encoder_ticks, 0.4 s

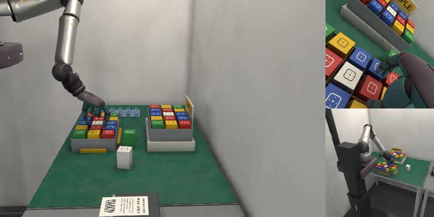R joints -25 76 -38 117 -27 -53 51, 481 -52 97, 1 0 -100, 100 2 1, 53, tips 15 12 124, 23 81 126, 6 81 125, -10 42 57, -22 41 51. Torso joints 878. Base. Camera 667 -1239 520, 7 95 -29, 100 -6 3
1762,2909,1613,3382,1735,1449,2623,53,15,12,124,23,81,126,6,81,125,-10,42,57,-22,41,51,878,0,0,2048

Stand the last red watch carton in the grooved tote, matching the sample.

1881,2861,1527,3369,1558,1396,2657,55,15,11,124,23,83,126,6,83,125,-10,41,62,-21,39,58,878,0,0,2048
